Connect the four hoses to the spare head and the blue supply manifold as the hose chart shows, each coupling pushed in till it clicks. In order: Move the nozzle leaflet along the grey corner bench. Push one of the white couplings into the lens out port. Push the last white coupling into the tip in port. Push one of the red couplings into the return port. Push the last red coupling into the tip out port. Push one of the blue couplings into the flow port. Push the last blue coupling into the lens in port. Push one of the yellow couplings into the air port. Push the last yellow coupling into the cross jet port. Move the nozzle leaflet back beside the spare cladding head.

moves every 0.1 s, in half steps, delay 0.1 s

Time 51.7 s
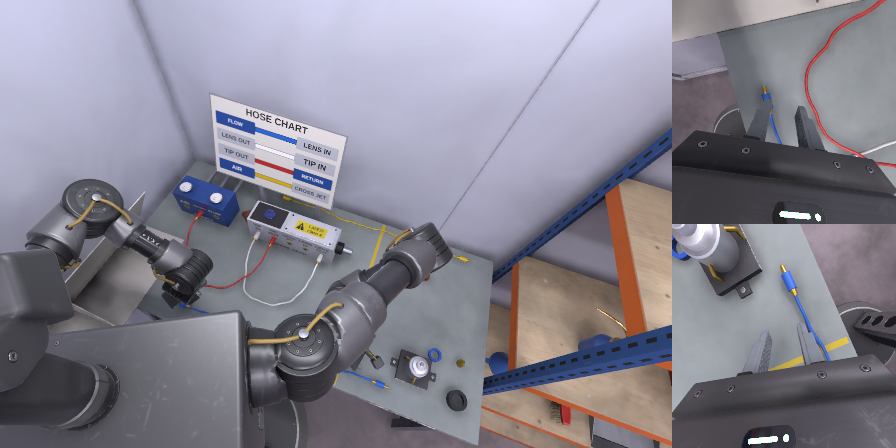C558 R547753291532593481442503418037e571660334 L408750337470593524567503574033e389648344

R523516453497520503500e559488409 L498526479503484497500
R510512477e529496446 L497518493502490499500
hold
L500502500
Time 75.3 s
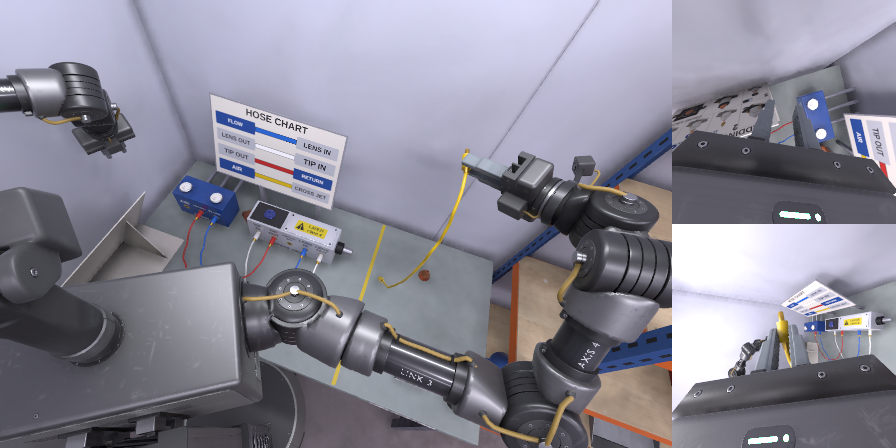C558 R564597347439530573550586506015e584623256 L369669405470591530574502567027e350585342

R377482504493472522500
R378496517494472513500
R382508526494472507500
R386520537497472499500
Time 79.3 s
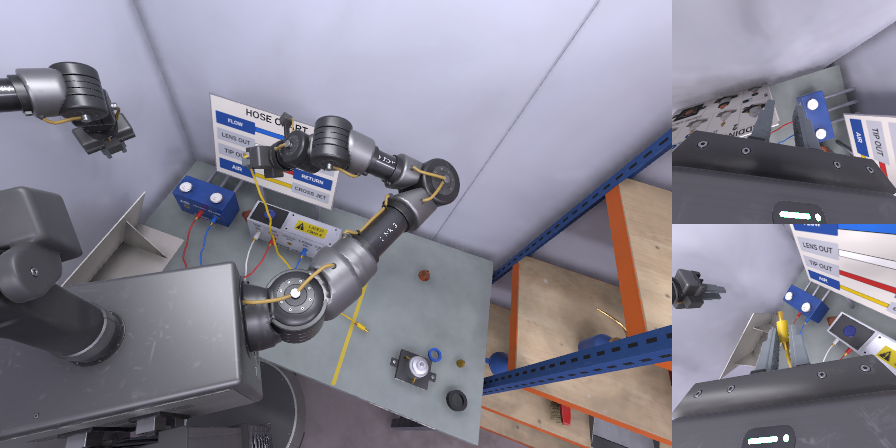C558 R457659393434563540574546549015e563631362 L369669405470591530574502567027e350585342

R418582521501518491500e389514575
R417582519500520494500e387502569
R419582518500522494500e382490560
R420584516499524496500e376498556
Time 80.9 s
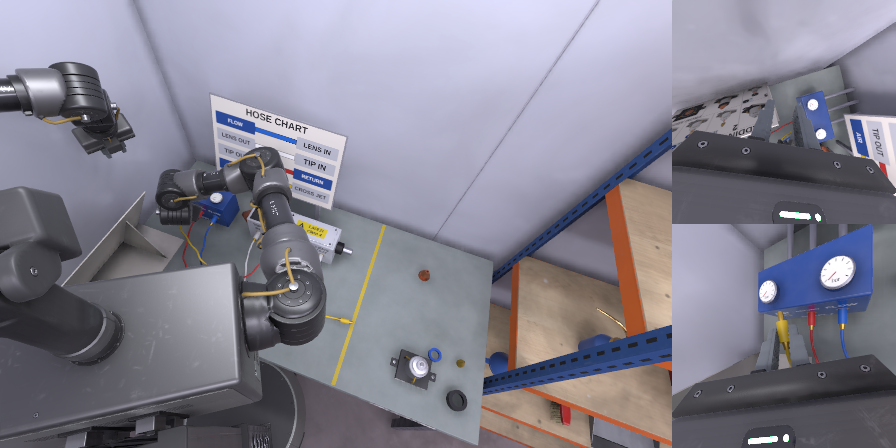C558 R395728406474572564589543488015e471654383 L368669405470591530574502567027e350585342

R440596517496524506500
R453590516497520503500
R465578514499514503500
R481558512501508502500
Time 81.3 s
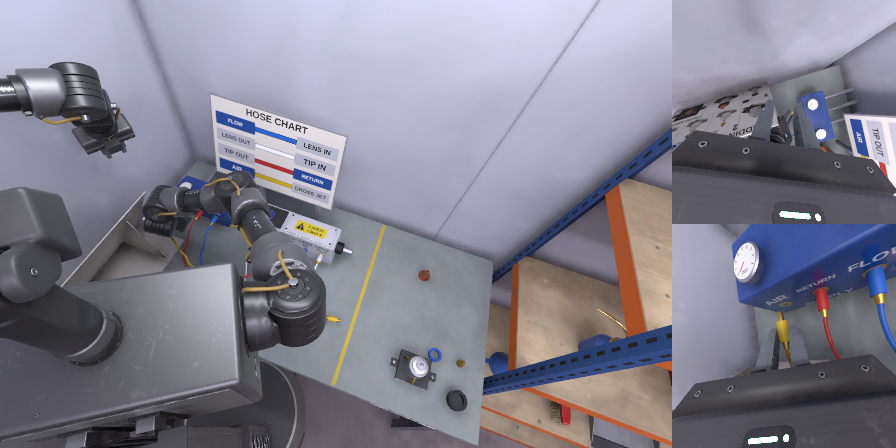C558 R384746409482573566586544474015e456666373 L368669405470591530574502567027e350585342

R492542507501506502500
R498522505
R501508502
hold
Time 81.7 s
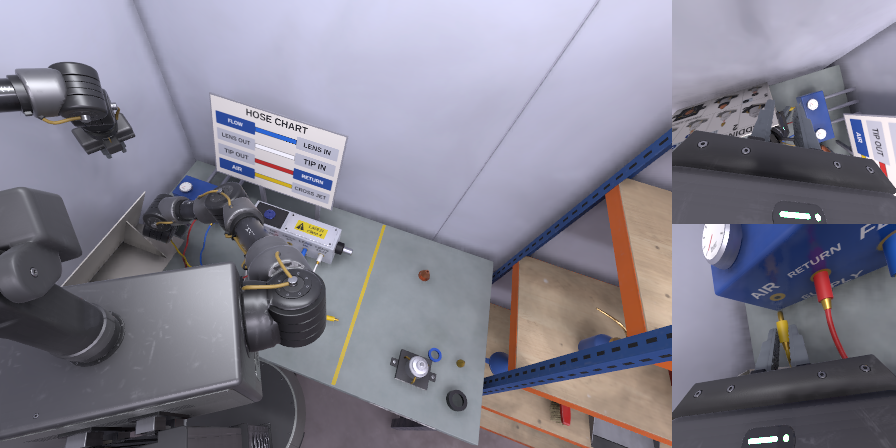C558 R382754410484573566585545471015e451672368 L368669405470591530574502567027e350585342

hold
hold
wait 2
R504500509
R506498517
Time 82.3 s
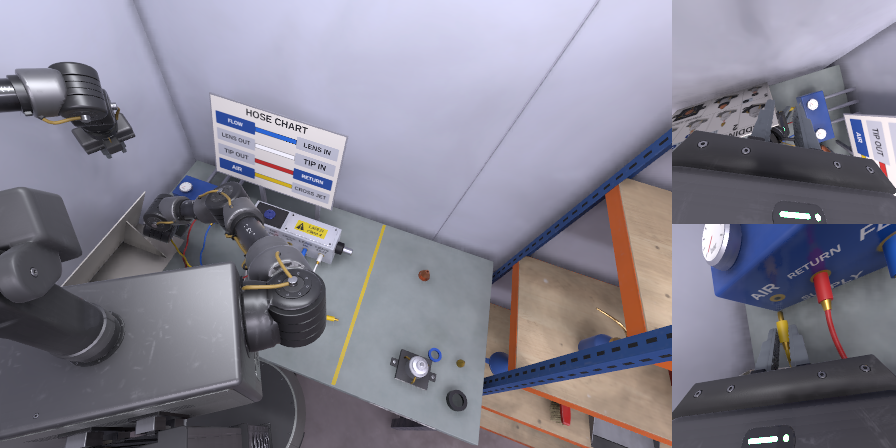C558 R382754411484573566584545471015e451672368 L368669405470591530574502567027e350585342

R508498521
R506500517
R505500513
R505500513
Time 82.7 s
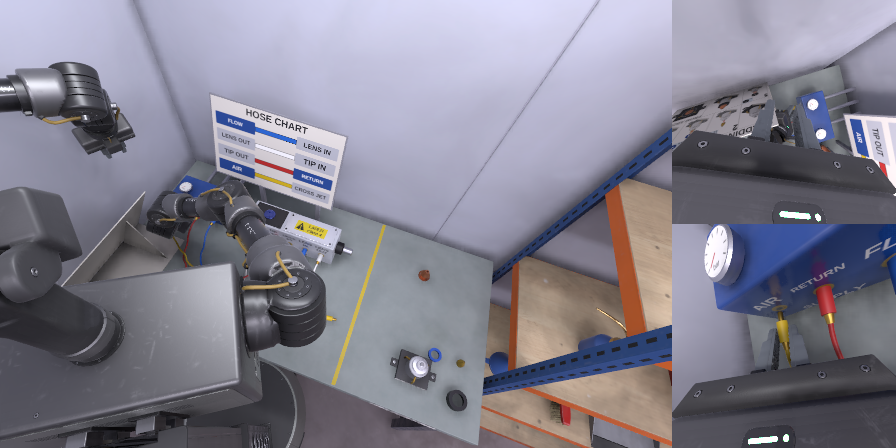C558 R383754414484573566584545471015e452671369 L368669405470591530574502567027e350585342

R505500513
R506500515
R506498517
R507500523
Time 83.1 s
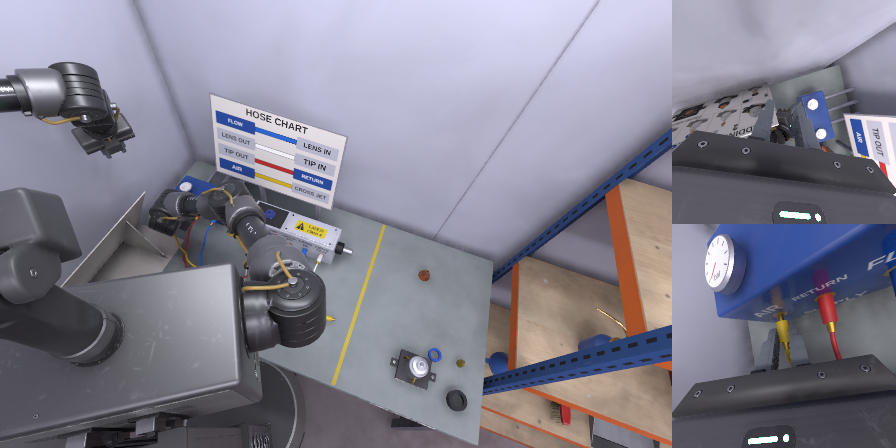C558 R384754416483573566584545471015e452671369 L368669404470591530574502567027e350585342

R509500529
R509500529
R510500532
R512500536
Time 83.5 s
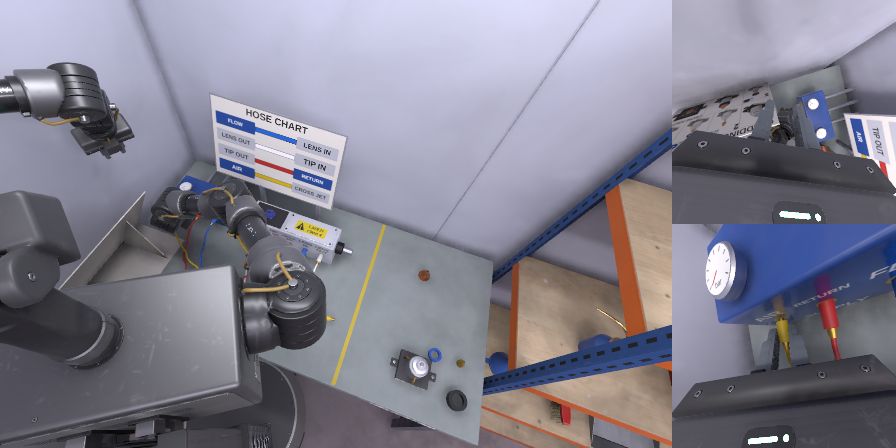C558 R384754417483574565585545471015e453670370 L368668404470591530574502567027e350585342

R512500536
R508500527
R505500519
R501500508
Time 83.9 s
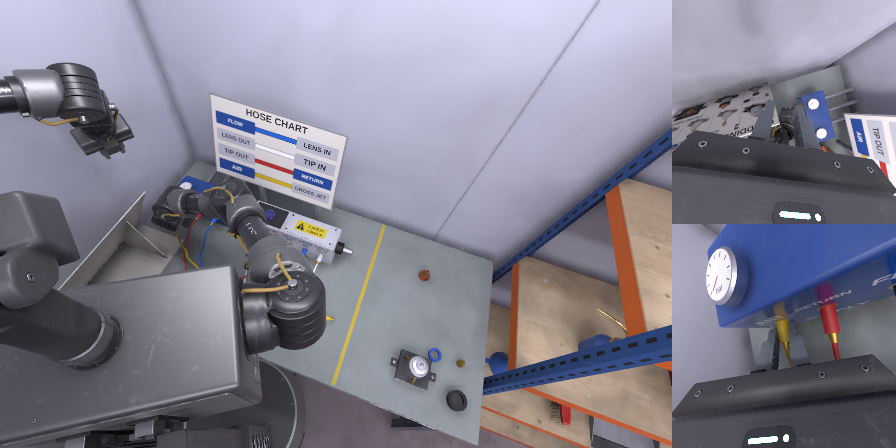C558 R385754418483574564585545471015e453670370 L368668404470591530574502567027e350585342

R500500500
R498500494
R497500493
L499498496
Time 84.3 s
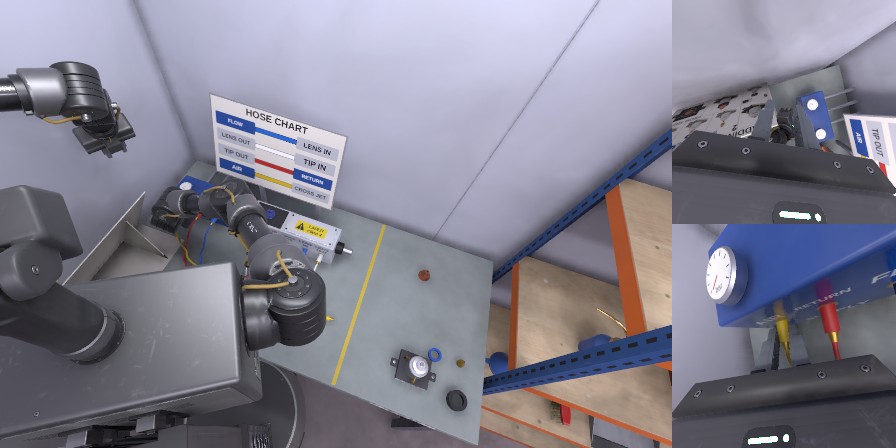C558 R384754418483573566584545471015e453671370 L369669405470591530574502567027e350585342

R497498493
hold
hold
R499498498
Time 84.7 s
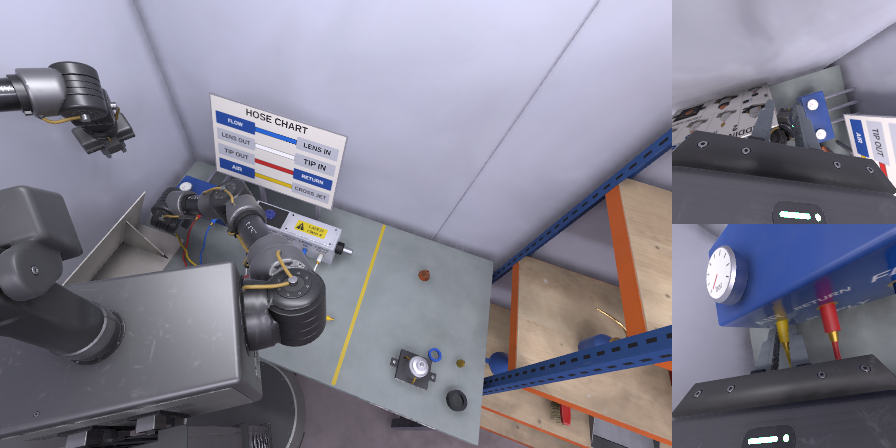C558 R384754418484573566584545471015e453671369 L368669405470591530574502567027e350585342

hold
hold
hold
R500500500
hold
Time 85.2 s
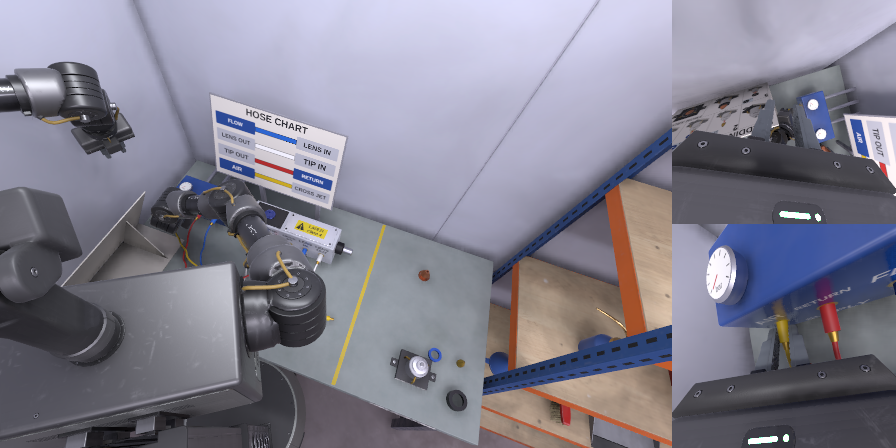C558 R384754418484573566584545471015e453671369 L368669405470591530574502567027e350585342

hold
hold
R500500500500500500515
hold
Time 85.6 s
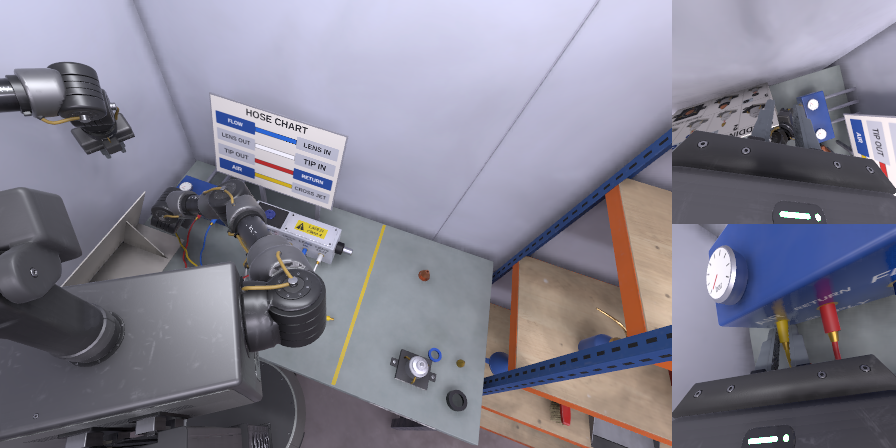C558 R384754418484573566584545471015e453671369 L368669405470591530574502567027e350585342

hold
hold
hold
hold
R500494496
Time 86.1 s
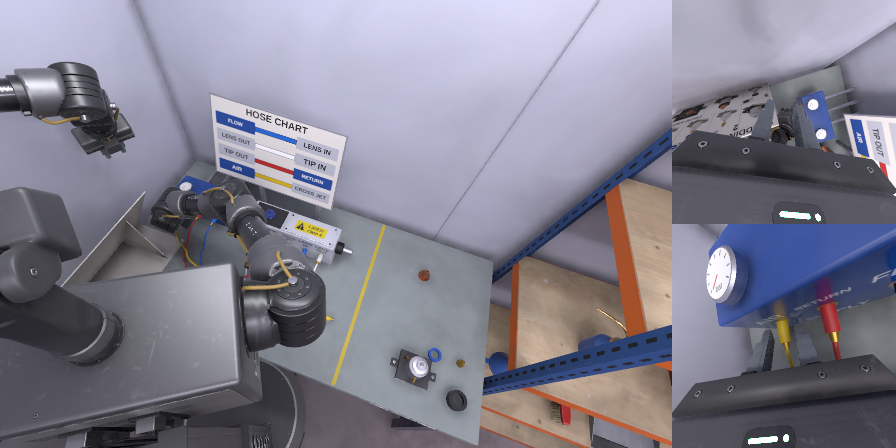C558 R384754419484573566584545471030e453671369 L368669405470591530574502567027e350585342

R509474484
R523456470496502500500
R549454449487506501500
R576468435478510500500
